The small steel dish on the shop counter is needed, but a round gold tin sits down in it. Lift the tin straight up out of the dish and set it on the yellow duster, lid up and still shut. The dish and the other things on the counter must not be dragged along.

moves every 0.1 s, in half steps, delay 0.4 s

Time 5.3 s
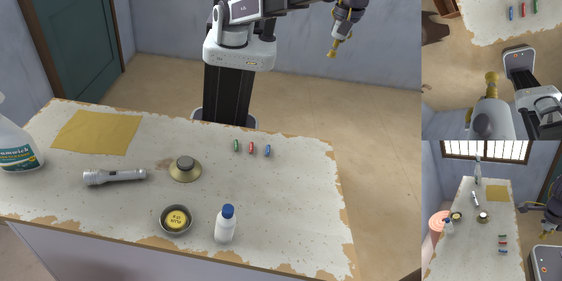C543 R585582426500600500401500516040e577544447

hold
R494502496
R487506489
R470514474
R453522461
R438528446
R426534437
R419538430
R419538430
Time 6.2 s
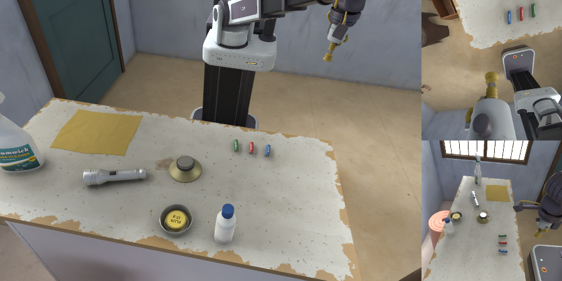C543 R581584422500600500401500516040e575545445

R417536428
R417538428
R417538428
R419538430
R419536430
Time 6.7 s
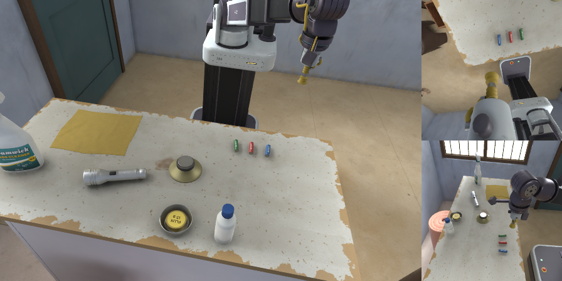C543 R562593405500600500401500516040e559552430

R419536430
R417538428
R419538430
R419538430
R417538430
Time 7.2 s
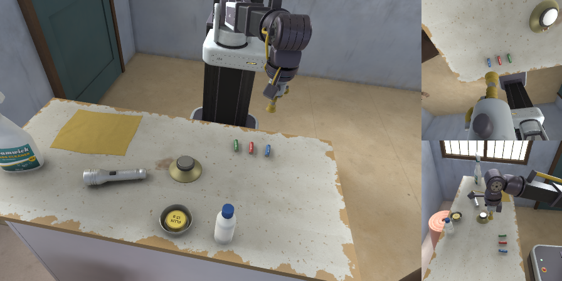C543 R540602387500600500401500516040e541560413

R417538428
R419538430
R419540430
R419542430
R422546433
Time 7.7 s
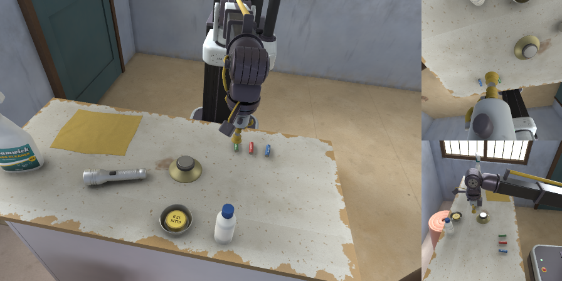C543 R519612369500600500401500516040e522568395

R424550435
R432554441
R445554452
R464548469
R481538483
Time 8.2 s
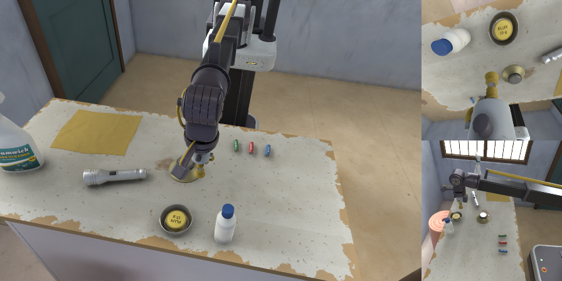C543 R498624351500600500401500516040e504578377

R492526493
R496514498
R498506500
hold
hold
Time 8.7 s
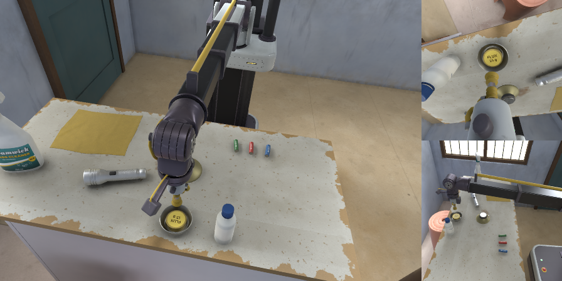C543 R488636341500600500401500516040e493589366

hold
R502508500500500500460
R502518500
R502534500
R500546500
R500554500
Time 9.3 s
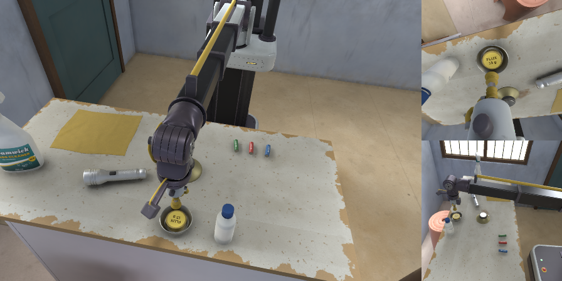C543 R487637341500600500401500516040e492591366

R500550500
R500538500
R500526500
R500518500
R500510500
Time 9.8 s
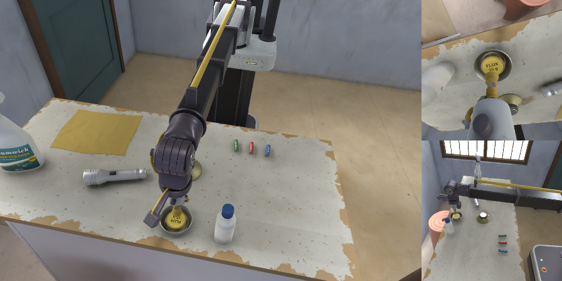C543 R488646341500600500401500516000e492599366

R500506500
hold
hold
R500496500
R500486500
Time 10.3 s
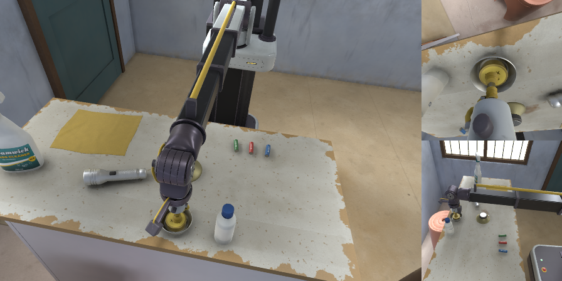C543 R488653341500600500401500516000e492605366

R500468500
R500452500
R500442500
R500442500
R500452500
R500470500
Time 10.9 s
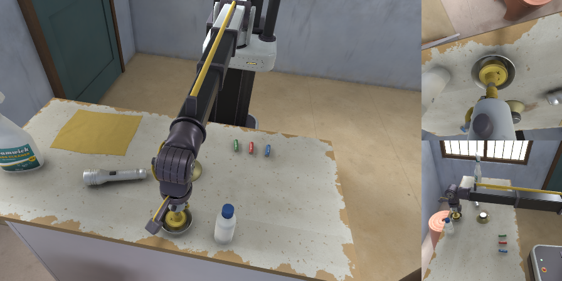C543 R488650341500600500401500516000e493602366

R500486500
hold
hold
hold
R491500509
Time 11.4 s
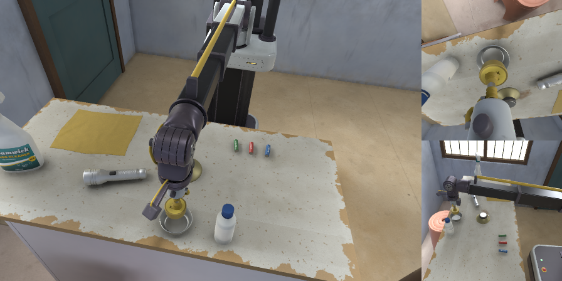C543 R488638341500600500401500516000e492591366

R481500521
R465498540
R452498557
R439500572
R428500583
R424500587
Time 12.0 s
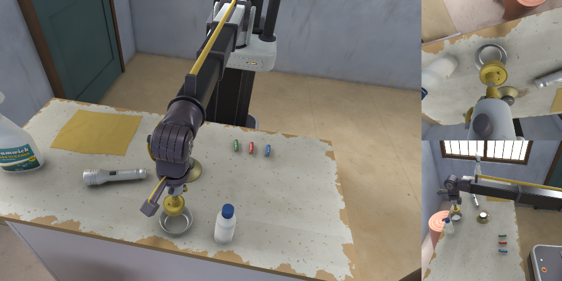C543 R486637343500600500401500517000e491591368

R424500589
R424500587
R424500589
R424500589
R426500587
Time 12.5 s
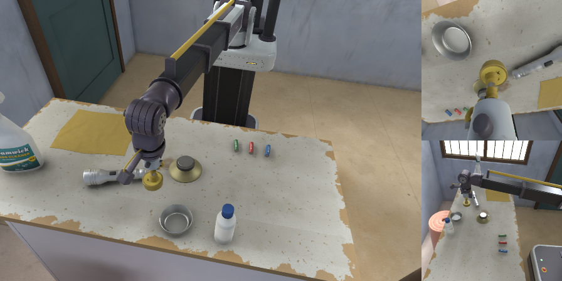C543 R470637362500600500401500516000e477591386

R424500587
R424500589
R424500589
R426500587
R424504587
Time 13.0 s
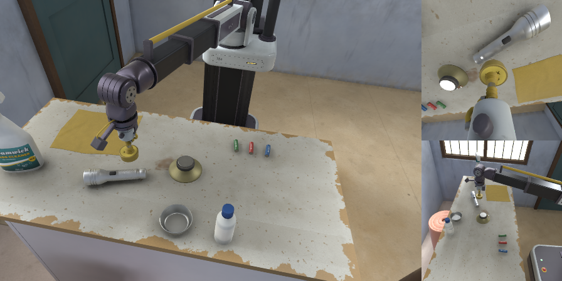C543 R450637384500600500401500516000e460591407

R424510587
R428524583
R435540576
R452554555
R470560534
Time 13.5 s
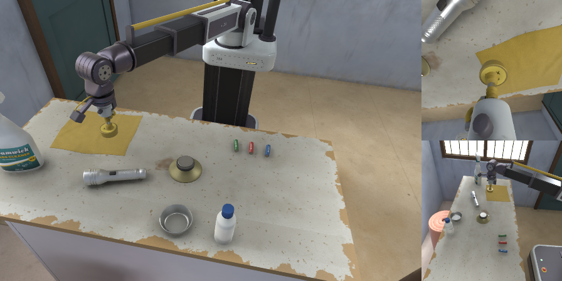C543 R431637407500600500401500516000e443591428

R487554515
R496542506
R500526502
R500516500
hold
